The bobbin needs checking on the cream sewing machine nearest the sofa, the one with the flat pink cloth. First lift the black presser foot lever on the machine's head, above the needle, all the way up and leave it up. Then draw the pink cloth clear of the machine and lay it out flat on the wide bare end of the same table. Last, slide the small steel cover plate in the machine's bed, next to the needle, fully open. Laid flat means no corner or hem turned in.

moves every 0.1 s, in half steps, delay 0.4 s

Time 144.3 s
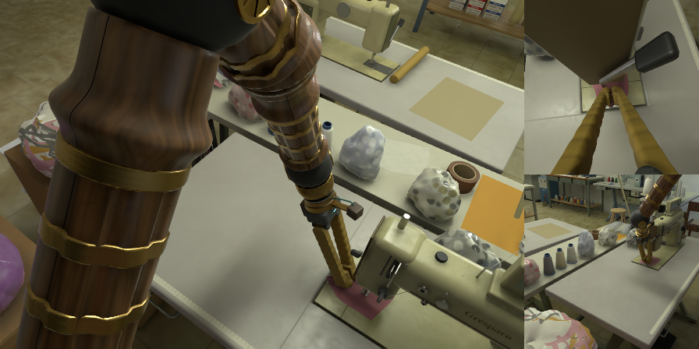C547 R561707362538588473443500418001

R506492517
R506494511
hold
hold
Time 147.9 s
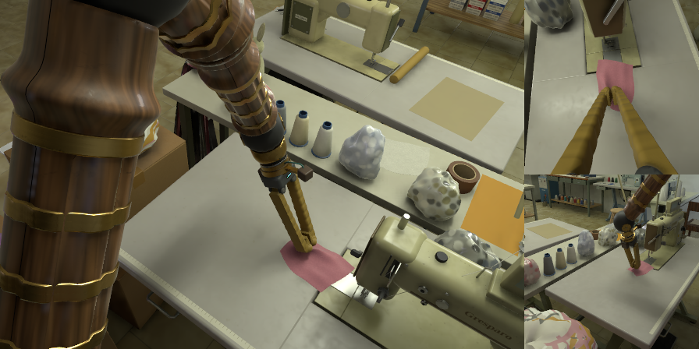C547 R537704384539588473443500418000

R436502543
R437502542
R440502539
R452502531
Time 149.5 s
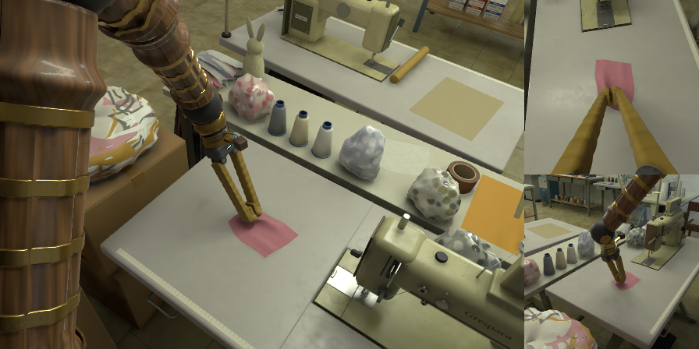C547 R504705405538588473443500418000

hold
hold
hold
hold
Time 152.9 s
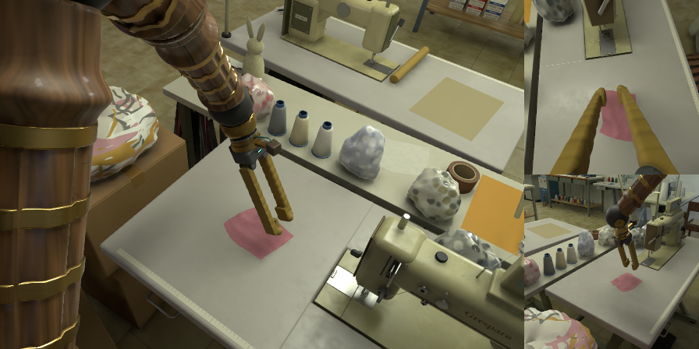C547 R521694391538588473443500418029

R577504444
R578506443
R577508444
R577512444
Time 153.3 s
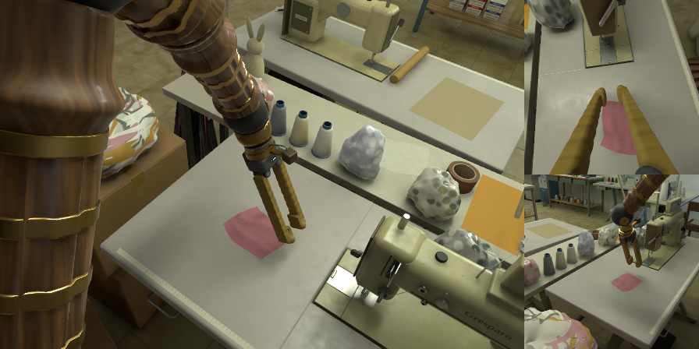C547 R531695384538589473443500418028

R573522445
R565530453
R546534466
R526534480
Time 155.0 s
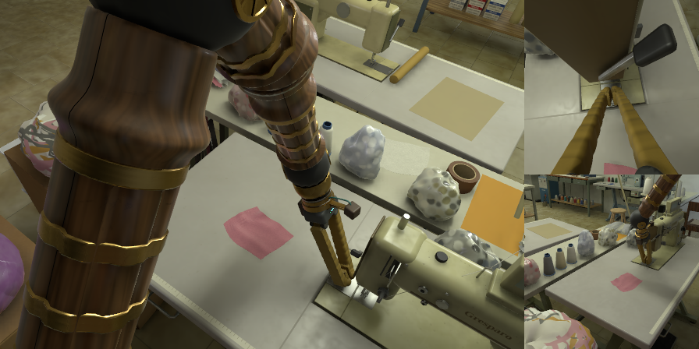C547 R559707363538588473443500418000

R453500532
R462500527
R470500521
R479500515
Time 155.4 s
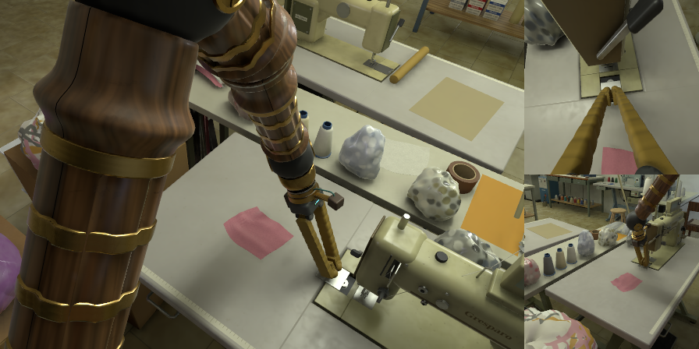C547 R553707368539588473443500418000

R483500511
hold
hold
R500484500
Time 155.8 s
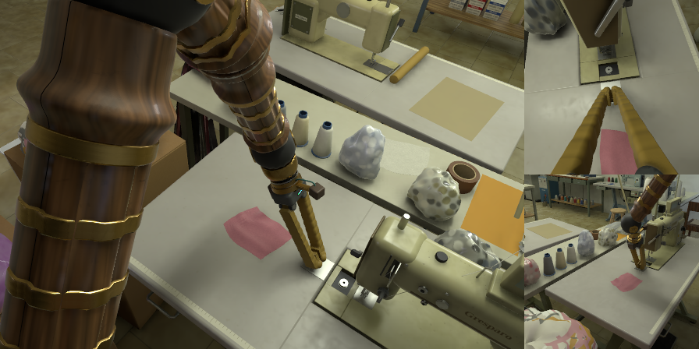C547 R544707374539588473443500418000

R501462499500500500540
R499438501500500500540
R493426507500500500540
R480420514500500500540
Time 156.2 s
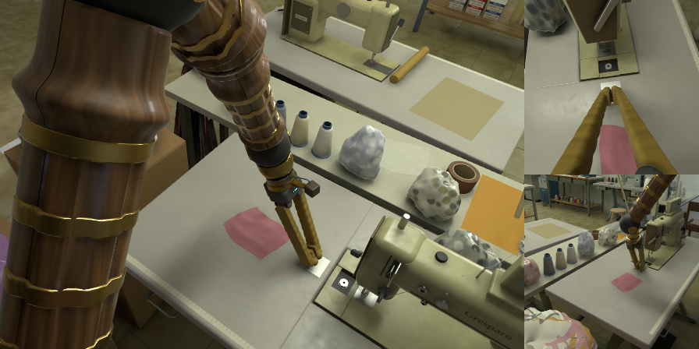C547 R542707375539588473443500418000

R472422520500500500540
R466426522500502500540
R464434524499502501540
R470450521499500501540
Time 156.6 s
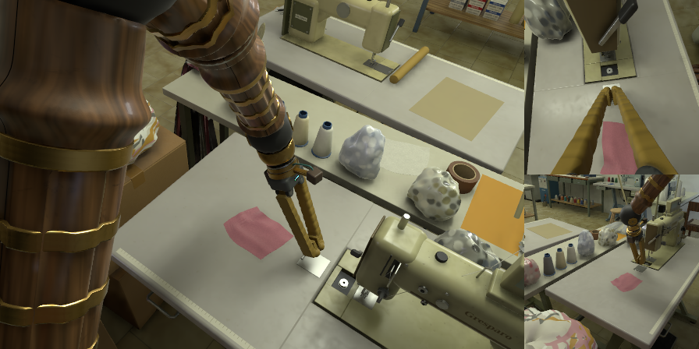C547 R541696376539588473443500418000

R479466515500500500540
R489482506500500500540
R499494501500500500540
R501500501500500500540
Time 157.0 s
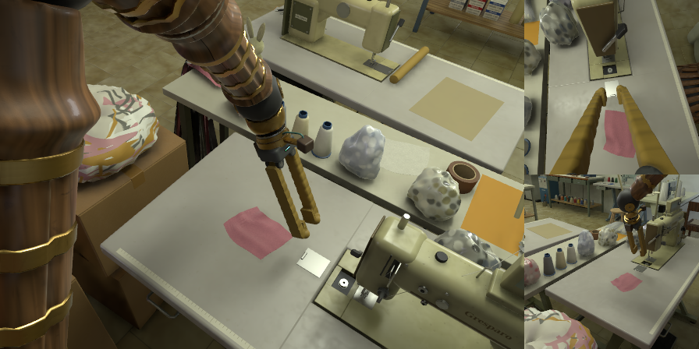C547 R534680381538588473443500418032

R500500500500500500540
R500500500500500500540
R500500500500500500540
R500500500500500500540
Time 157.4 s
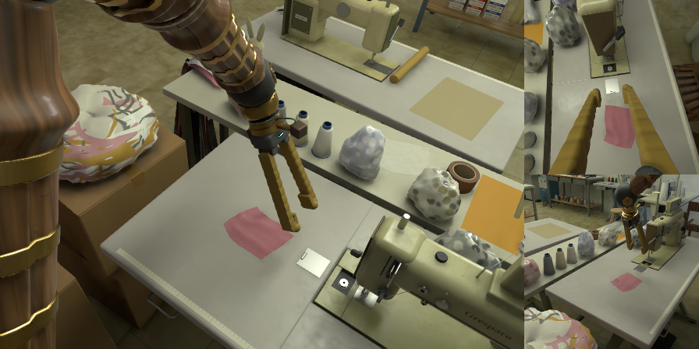C547 R531675383538588473443500418062

R500498500500500500540
R500498500500500500533
hold
hold
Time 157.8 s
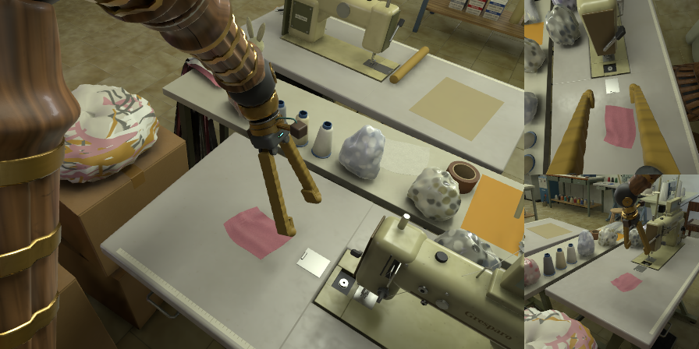C547 R531675383538588473443500418098

hold
hold
hold
hold
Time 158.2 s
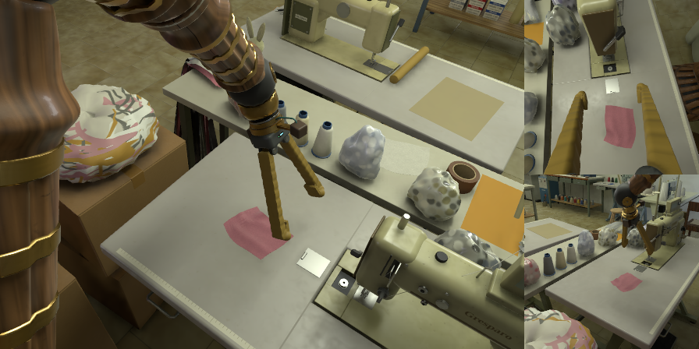C547 R531675383538588473443500418129

hold
hold
hold
hold
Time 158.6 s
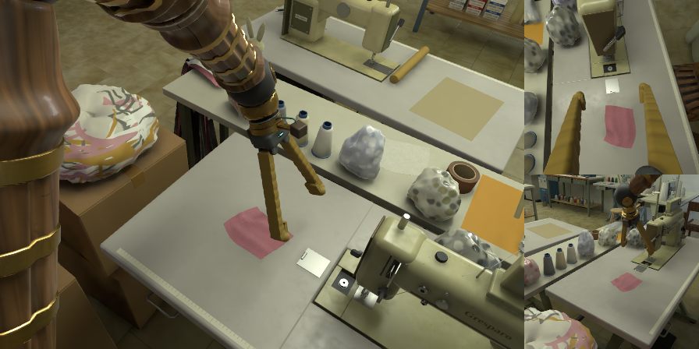C547 R531675383538588473443500418140

hold
hold
hold
hold
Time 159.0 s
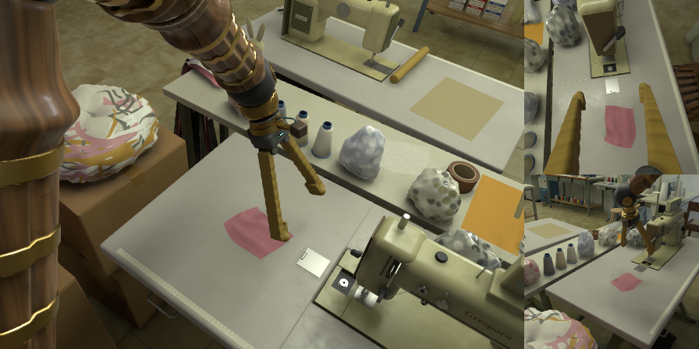C547 R531675383538588473443500418140

done
